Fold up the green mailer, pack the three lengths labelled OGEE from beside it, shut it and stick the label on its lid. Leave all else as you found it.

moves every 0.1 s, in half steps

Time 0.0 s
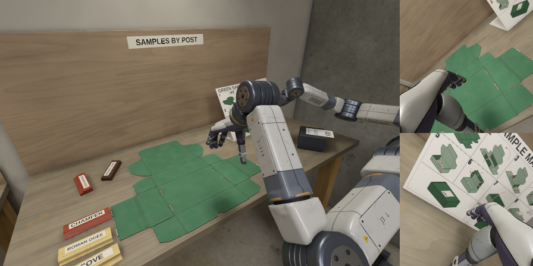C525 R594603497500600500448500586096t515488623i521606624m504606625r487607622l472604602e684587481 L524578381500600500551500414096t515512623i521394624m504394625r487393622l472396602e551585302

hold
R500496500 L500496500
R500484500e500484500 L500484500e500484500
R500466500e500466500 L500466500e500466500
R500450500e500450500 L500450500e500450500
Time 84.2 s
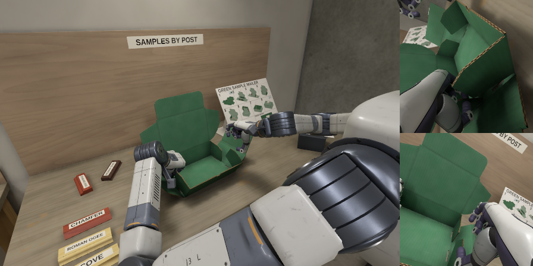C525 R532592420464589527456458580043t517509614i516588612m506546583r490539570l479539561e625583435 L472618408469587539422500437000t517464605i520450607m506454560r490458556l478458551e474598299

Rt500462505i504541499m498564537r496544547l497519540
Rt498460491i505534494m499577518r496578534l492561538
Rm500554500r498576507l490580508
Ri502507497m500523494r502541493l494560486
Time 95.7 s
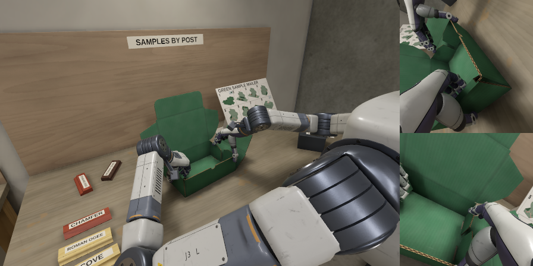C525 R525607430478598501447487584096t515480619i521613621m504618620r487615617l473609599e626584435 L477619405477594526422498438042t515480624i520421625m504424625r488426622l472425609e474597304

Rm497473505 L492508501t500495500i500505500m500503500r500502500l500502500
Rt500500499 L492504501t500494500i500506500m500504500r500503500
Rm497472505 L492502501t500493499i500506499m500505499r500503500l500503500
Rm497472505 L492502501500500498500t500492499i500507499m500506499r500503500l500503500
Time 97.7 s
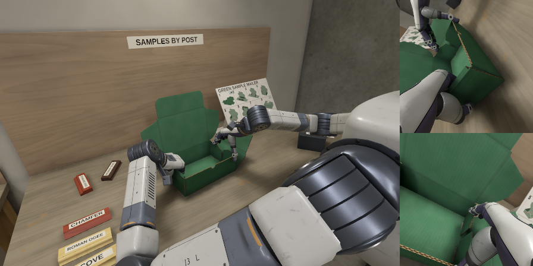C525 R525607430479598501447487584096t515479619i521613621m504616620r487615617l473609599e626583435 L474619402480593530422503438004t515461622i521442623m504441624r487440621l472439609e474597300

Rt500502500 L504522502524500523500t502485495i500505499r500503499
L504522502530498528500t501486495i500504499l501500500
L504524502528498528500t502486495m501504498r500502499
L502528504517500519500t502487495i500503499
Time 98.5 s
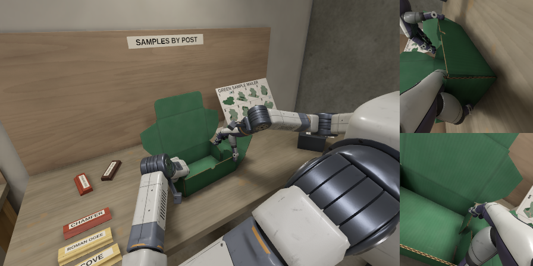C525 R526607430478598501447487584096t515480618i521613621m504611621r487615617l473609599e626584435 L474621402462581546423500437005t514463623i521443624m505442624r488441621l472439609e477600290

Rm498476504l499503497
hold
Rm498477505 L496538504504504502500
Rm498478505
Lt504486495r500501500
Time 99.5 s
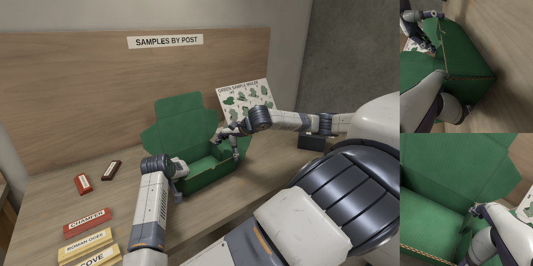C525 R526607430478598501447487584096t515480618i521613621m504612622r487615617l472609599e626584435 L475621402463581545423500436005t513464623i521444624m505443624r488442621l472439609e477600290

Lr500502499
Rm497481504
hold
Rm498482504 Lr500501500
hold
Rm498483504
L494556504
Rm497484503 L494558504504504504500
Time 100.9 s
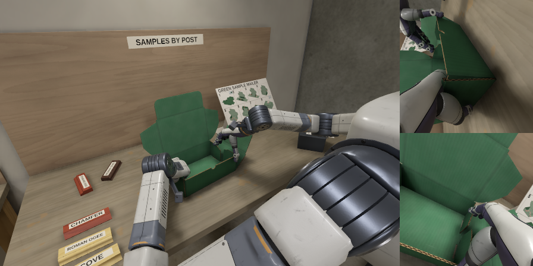C525 R526607430478598500447488584096t515480618i521613621m504614621r487615617l472610598e626584435 L475622402462582543423498436005t512464623i521444624m505443624r488443621l472439609e477600291

Ri500503498
hold
Rt500502502i500499500m498487505r500499501l499499501
R494536504t500505503i500493503m499493504r500497503l499495504
R492536507t500506503m500495503r500496503l500495503
R491536509t500506503r500495503
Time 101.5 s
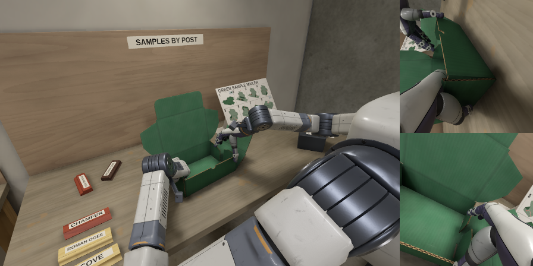C525 R526607429479598500447488584096t515483621i521606624m506615621r488612619l472605602e626584435 L475622402462582543423498436005t512464623i521444624m505443624r488442621l472439609e477600291

R489534511t500501500r500495502
R487534513m497495503
R487532513t500505502i500498500m497500500r500496501l500499501
R489532513t500517505i500493502m497497501
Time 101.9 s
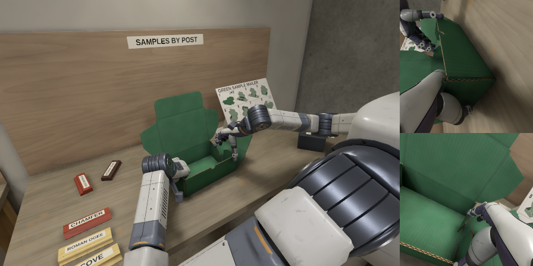C525 R526607430479598500446489584096t514483621i521604625m507613620r488607621l472604602e625584435 L475622402462582543423498436005t512464623i521444624m505443624r488442621l472439609e477601291

Rt501530506i500488503m497494502
R491532513t501533505i500489502m497492503
Rt501528503i500493501
Rt501530503i500495500m497488505r500496500l500497502
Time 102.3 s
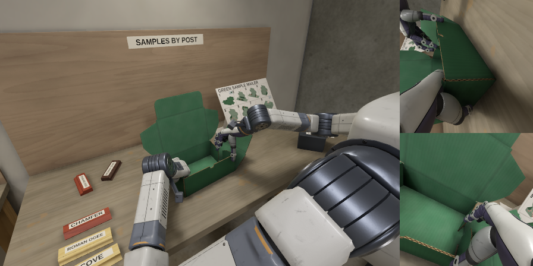C525 R526607429480598498446490584091t514494624i520585629m507615619r488605622l472603603e625584435 L475622402462582543423498436005t512464623i521444624m505443624r488442621l472439609e477601291

Rt501520503i500504499m497490505
Rt501513503i500510499m497491505
Rt501509502i501513498m498492504 Lt505485495
R491534515t501507502i501511498r500501500l500501499 L492552507506506504500t506476490i499507497m500504499r500503499l500501500
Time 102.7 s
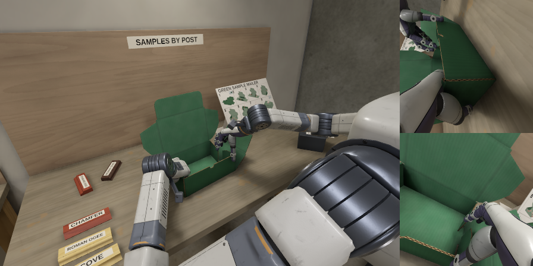C525 R526607429479598499446490584096t514491624i520589628m507615620r488601622l472600605e625584435 L475622402462582543423498436005t511464623i521444624m505443624r488442621l472439609e477601291

R493534512t501502501i501513497r500504500l500504498 L492542507504506502500t506475490
R495534508t501496499i500514496m497494504r500507499l500506497 L492530507502506500500t507474489i499509496m500505498
R496536506t501496499i500513496m497494504r500506499l500505497 L492518507502506500500m500505498
Rt502497499m497494505 L493508508500504498500l500501500
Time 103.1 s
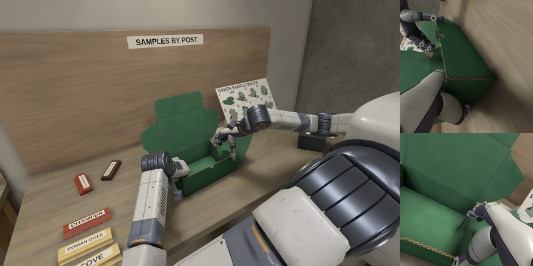C525 R525607429479598499446490584096t514487623i522602625m507612622r488608621l472605602e625584435 L475622402463583542422497437004t511463623i520444623m504443624r487443621l472440609e476600292

Rt501498499i499509497m497496503 L493498508500502498500
R501528510i497506497m498499500 L495494508500502498500
Ri496500499m499500499
Rt500501500i496493502 Lt505475489i500511496l500501500
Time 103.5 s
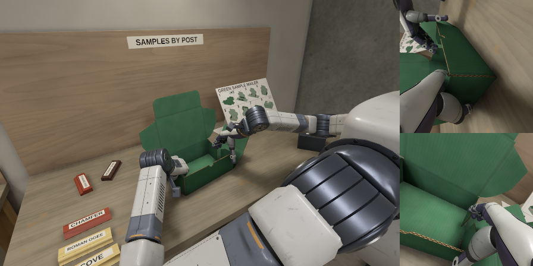C525 R525610430481598497446493584096t515485622i521612621m504608624r488609621l472605602e626585434 L474621403464584540422497437004t513462623i520443624m504443624r487443621l472441609e476599293

Ri499496502
Ri499497502
Ri500497501
Ri500497501
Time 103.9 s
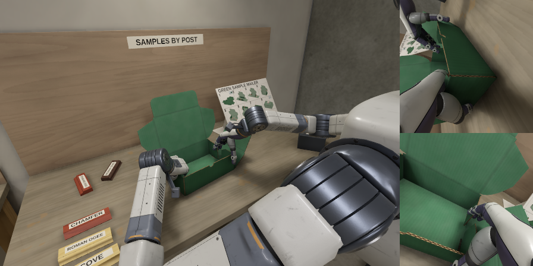C525 R525611430483598495446495584096t515486622i521608623m503608624r488609621l472605602e625585434 L474620403464584541422497438004t513462623i520443624m504443624r487443621l472442609e476599293

hold
Ri499499500m501500500
hold
R500504500 Lt504476489m500506497l500501500
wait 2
R502502498i500501500 L502500498
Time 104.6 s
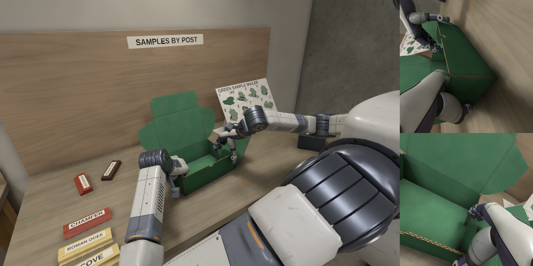C525 R525611430483598495446495584096t515486622i521607623m504609624r488609621l472605602e625585434 L474621403464584541422497438004t512462623i520443624m504443624r487443621l472443609e476599293

R504502498m501500501 L502498496
hold
L502498498
Rm501499500 Lt502483493i500507497m500504498r500502499
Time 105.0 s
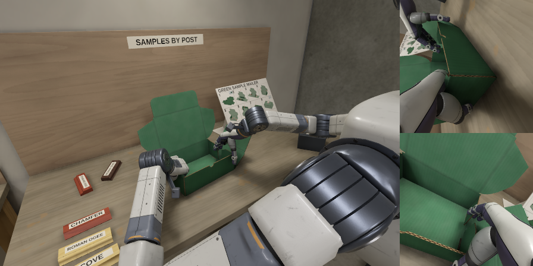C525 R526611430483598495446495584096t515486622i521608623m504609625r488609621l472605602e626585434 L474620403464584541422497438004t512462623i520444624m504443624r487443621l472443609e476599292

Lt502484494
hold
R498498500500500502500t500494497i499506497m501506496r500506496l500506496 Lt502487496i500505499m500503499r500501500
R496490502502500504500i499507496m501507495 L500502500t501490497i500503499
R494480504504500504500i499507496m501507495l500505496 Lt501491497i500502499m500502499
R494472504i499504497m501504497 L500504500t501493498
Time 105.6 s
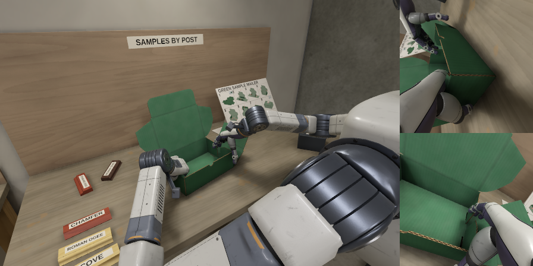C525 R525609430481598497447493584096t515480619i521614620m504615620r488614617l472611598e626584434 L474620403464584541422497438005t512463623i521442624m504443624r487443621l472443609e476599292

R496470504 L500504500t500494498
R496468504m502501500l499503498 Lt500495498i500503499m501501500
R498472504m502500501e494480506 L500504500t499494498i500504499m501502500
R496476502i499500500m502499501 Li500503499
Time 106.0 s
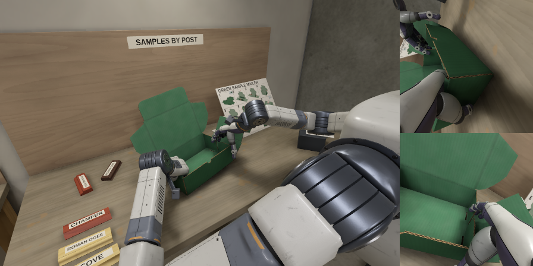C525 R525604431481598497447492584096t515480619i521616618m504618619r488615617l472611597e624581435 L474621403465584541422498438006t513464623i521442624m505443624r487444621l472443609e476599292

R498486502m502498502 Lm500501500
R498492502i499499501m502497502 Lt499493498i500504499
Lt499494499i500503500
Rm502497501
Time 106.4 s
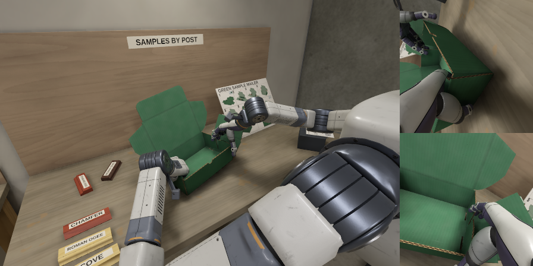C525 R524602431481598497447492584096t515480619i522614620m504616620r488615617l472612597e624580436 L474621403465584542422498438006t513464624i521442625m505443625r487444621l472443609e476599292

Lt499494498i500503499
Rm502497501
hold
R500498498
Ri498501499
hold
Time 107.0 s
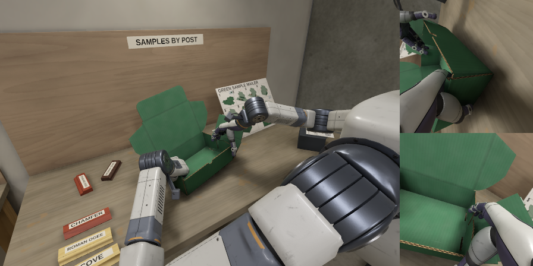C525 R524602431481598497447492584096t515480619i522613620m504615621r488615617l472612597e624580436 L474621403465584542422498438006t512464624i521441625m504443625r487444621l472443609e476599292

R500498500
Ri498502499
hold
R500500500i498503499m502497500
R500506500
R502514498
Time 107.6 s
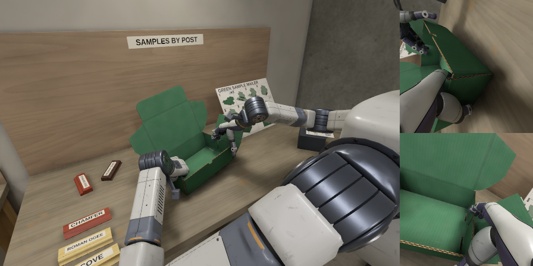C525 R524602431481598497447492584096t515480619i521614620m504614621r488615617l472612597e624580436 L474621403465584542422498438006t512464624i521441625m504443625r487444621l472443609e476599292

R504524498
R504530496
R502532496i498502499
R502532496
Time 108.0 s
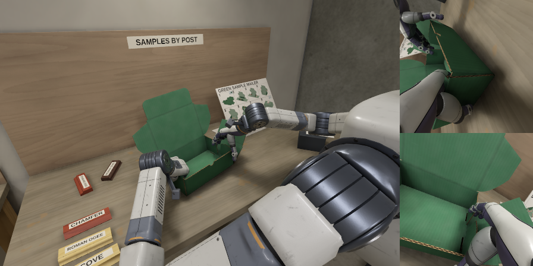C525 R525607430481598497447492584096t515480619i521614620m504614621r488615617l472612597e625583435 L474621403464584541422498438006t512464624i521442624m504443625r487444621l472443609e476599292

R502528498
R502522498
R502512500m501499501 Li500503499
R500506500 Lt500493498m500502499
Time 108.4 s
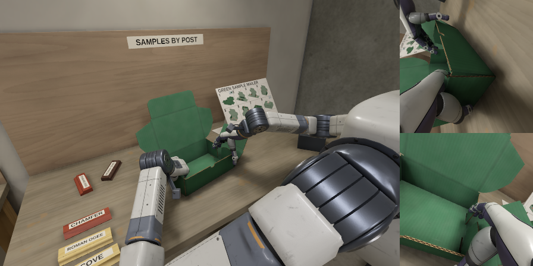C525 R525611430481598497447492584096t515480619i520614620m504613621r488615617l472612597e626585434 L474621403464584541422497438006t512464624i521443624m504443625r487443621l472443609e476599292

Ri499501499 Lt500492498i500504499
Rm501500500 Lt501491497
R500500500 Lt501490497m500502499
Ri501490504 Lm500503499
Ri501488504 Li499504498
Ri501491503
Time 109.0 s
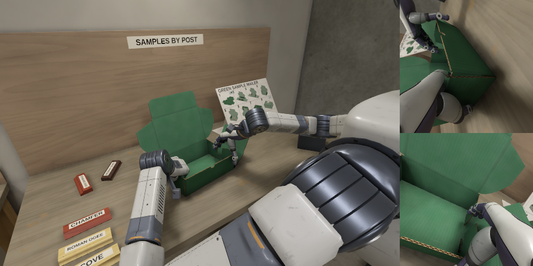C525 R525611430481598497447492584096t515480619i521606622m504613621r488615617l472612597e626585434 L474621403464584541422497438005t512464624i521443624m504443625r487443621l472443609e476599292

Ri500495502 Lt500493498i500502499m500502499
Ri500496502
Ri500495502
Ri500495501
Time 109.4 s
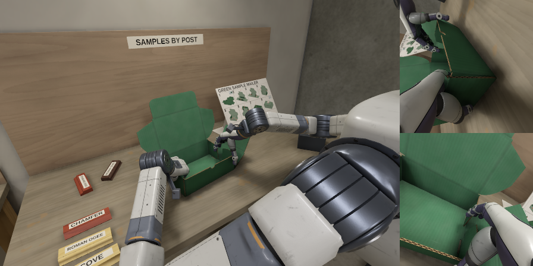C525 R525611430481598497447492584096t515480619i522600625m505613621r488615617l472612597e626585434 L474621403464584541422497438006t512464624i521443624m504443625r487443621l472443609e476599292

Ri500495501
Ri500495501
Ri500496501
hold
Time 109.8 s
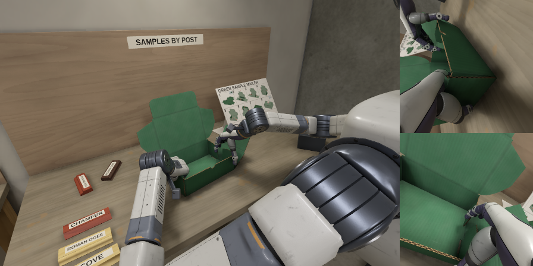C525 R525611430481598497447492584096t515480619i522594626m505613621r488615617l472612597e626585434 L474621403464584541422497438006t512464624i521443624m504443625r487443621l472443609e476599292

hold
R500492500502500502500
R502482500506498506500
R504468500510498507500
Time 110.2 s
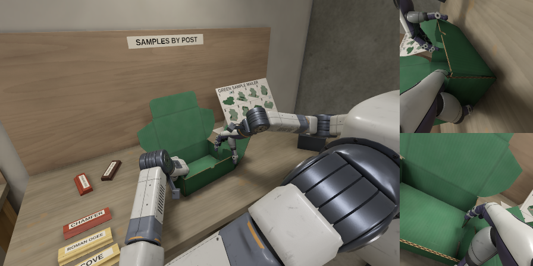C525 R526609430479598500446489584096t515480619i522593626m505613621r488615617l472612597e626585434 L474621403464584541422497438006t511464624i521443624m504443625r487443621l472443609e476599292

R504464498513498509500e507484510
R502466496510498507500
R502474494508498505500
hold
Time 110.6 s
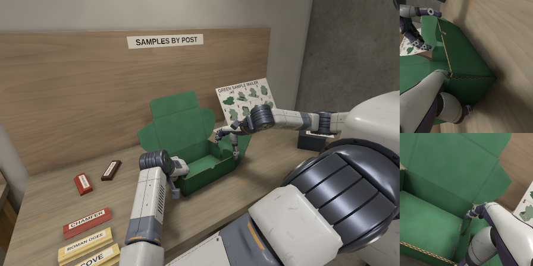C525 R526603429475597506446481582096t515480619i522593626m505613621r488615617l472612597e627582436 L474621403464584541422497438006t511464624i521443624m504443625r487443621l472443609e476599292

R502494498502500502500
hold
R500500500
hold
R498504502
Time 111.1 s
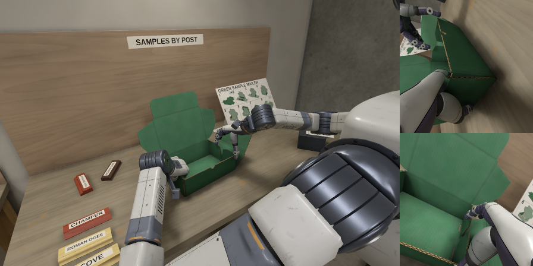C525 R526603429474596506446480582096t515480619i522593626m505613621r488615617l472612597e627582436 L474621403464584541422497438006t511464624i521443624m504443625r487443621l472443609e476599292

R500508502
R498516504502500500500
R497520508
R493518512500502500500
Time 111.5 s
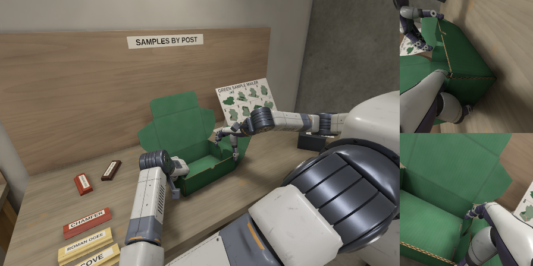C525 R526605430474596507446480582096t515480619i522593626m505613621r488615617l472612597e628583435 L474621403464584541422497438006t511464624i521443624m504443625r487443621l472443609e476599292

R491510513498502500500
R491506513494500496500
R491510513492498493500 Lt501492498r500500501
R495514510487498491500
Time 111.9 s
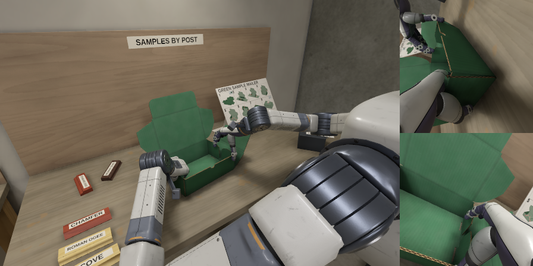C525 R524606433476597504446484582096t515479618i522593626m506615620r488615617l472612597e627583435 L474621402464584541422497438006t511464624i521443624m504443625r487443622l472443609e476599292

R498522506485496489500m500498501 Lt502492498r500501500
R500526502485498491500m499496502 Lt502491497r500503499
R500528502t500499500m498495503 Lt502490497i499503499m500503499
R498528504490500493500t500501500m498497502 Lt501493498i499502500m500502500
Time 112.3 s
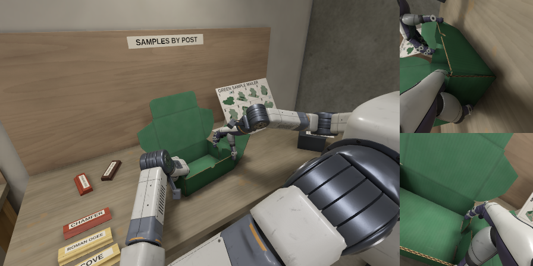C525 R524606432478597500445487582096t515479619i522593626m507616619r488615617l472612597e627583435 L475621402464584541422497438006t512464624i520443624m504443625r487444622l472443609e476599292

Rt500501500
R498526504 Lm500502499r501501500
Rm498495503
Rm500498501l500499500 Lt500492498
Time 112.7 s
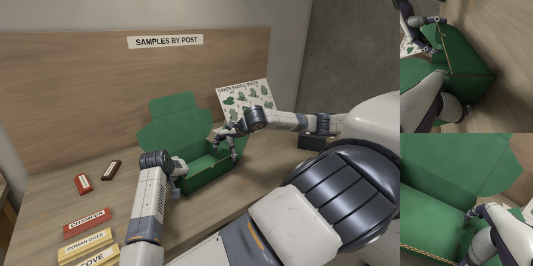C525 R524610433481598497444492582096t515480618i522593626m505614621r488615617l472612597e627584435 L474621403464584541422497438006t512465624i520443624m504444625r488444622l472443609e476599292

Rt499498500 Lt500490497i500502499
Rt499504502
R500500500500500500500t500504502l500501500 Lt501492497
hold
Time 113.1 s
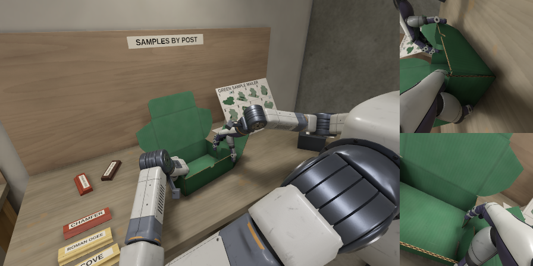C525 R524610433481598496444493583096t515482620i522593626m506614621r488615617l472612596e626584435 L474621403464584541422497438006t512465624i520444624m504444625r488444622l472443609e476599292

Rt500501501 Lt501490497
Lt501489497i500503499m500502499
Lt501488497
hold
Lm500503499
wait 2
R502494498508500505500 L500500500502498498500t501485494i500505498
R504486494515500511500 L500500502502494498500t502476490i500509496m501506497r500502499
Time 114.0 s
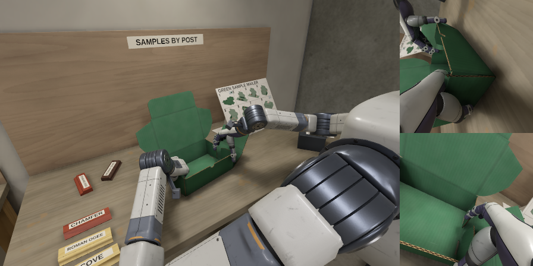C525 R524609433480598497444491582096t514481620i522593626m506614621r488615617l472612597e627584435 L474621402464584541422497437005t512464624i520444624m504444625r488444622l472443609e476599292

R507476488525500518500 L498500502504492498500t503471487i500512495m501507496r500503499l500501500
R509470481529500522500e520504501 L498498502504492500500t503475489i500510496
R496472466527500522500t500501500e498506496 L498498502502494500500t502480492i500507497m500505497r500503499
R475478448521498517500 Lt502478491i499509497m500506497
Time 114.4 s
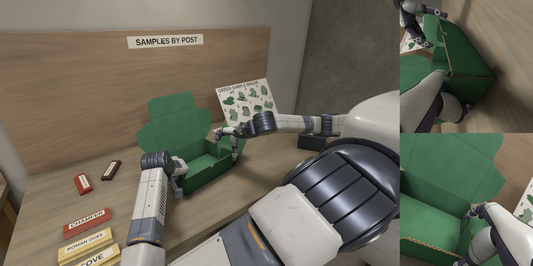C525 R525604430468594514447470579096t514483621i522593626m506614621r488615617l472612597e629585435 L474621403463584540426498433004t512463624i521444624m505444624r487443622l472443609e476600292

R445488425 L500500500t503475489i499511496m500507497r500504499
R426496415e399510464 Lt504472487i499512495m500508496
R412504411e387506455 Lr501505498l501501500
R408510416e390502449
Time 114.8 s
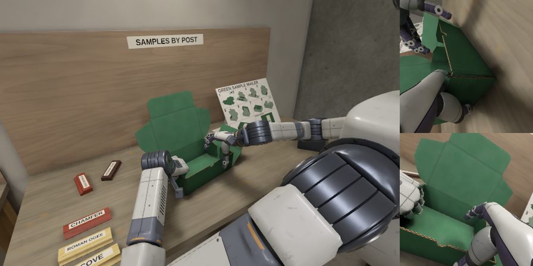C525 R512603415465592518447464577096t515483621i522593626m506614621r488615617l472612597e613587429 L474621403462584539426498433004t511463624i520444624m504444624r487444622l473443609e476600292

R419510431e409502450 L500504500504500502500
R439508448e433500458 L498510500506500504500
R466504470 L498514498506500506500
L498520498506500506500
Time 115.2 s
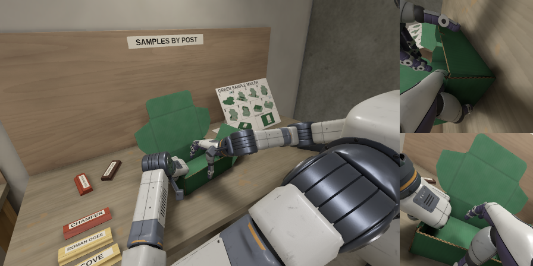C525 R499604405465592518447464577096t515483621i522593626m506614621r488615617l472612597e598587421 L474621403461582541426499433004t512463624i520444624m504444624r488444622l473444609e477600291

L498524496
L496528496506502506500
L496528496504502504500t507473488i501511496m500507498
hold
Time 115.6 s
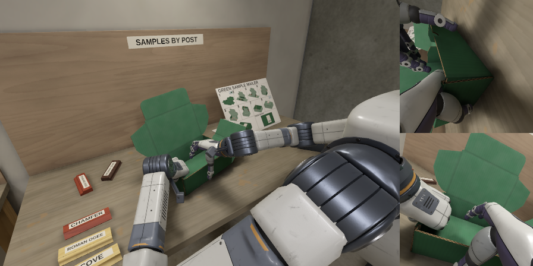C525 R500604404464592518447464577096t515483621i522593626m506614621r488615617l472612597e598587421 L473621403460580544426499433004t511463624i520444624m504444624r488445622l473444609e477600289

L498528498
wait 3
R496502502
R492504505
hold
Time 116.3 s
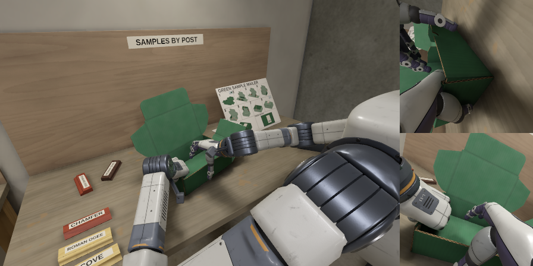C525 R500604405464592518447464577096t515483621i522593626m506614621r488615617l472612597e598587421 L473621403460580544426499433004t512463624i521444624m504444625r488445622l473444609e477600289

hold
hold
R490498503
R484496505
R476492508
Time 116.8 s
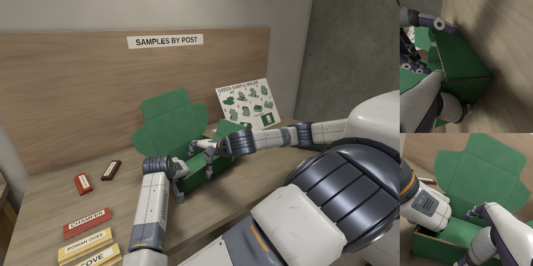C525 R498604405464592518447464577096t515483621i522593626m506614621r488615617l472612597e597587421 L473621403460580544426499433004t512463624i521444624m504444625r488445622l473444609e477600289

R470492508
R469494512e482480499
R469496516e484474503
R471498520e486470507
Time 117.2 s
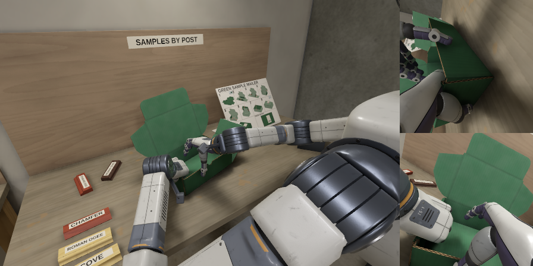C525 R493602407465592518447464577096t515483621i522593626m506614621r488615617l472612597e594583421 L473621403460580544426499433004t512463624i521444624m504444625r488445622l473444609e477600289

R473500522e490474507
R477502522e492476507
R481502519e494478506
R487502515502502502500e496484504
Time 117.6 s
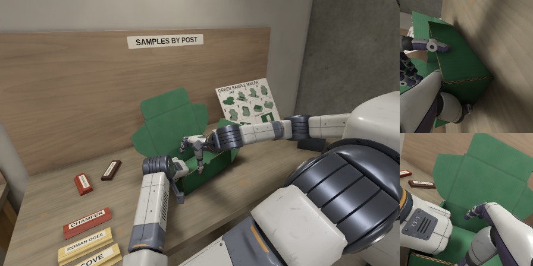C525 R490602410465592518447465577096t513478619i522593626m506614621r488615617l472612597e593579422 L473621403460580544426499433004t512463624i521444624m504444625r488445622l473444609e477601289

hold
hold
hold
R501492508502498498500t502506502i499498499m498495503r500495503l500490507e503482510
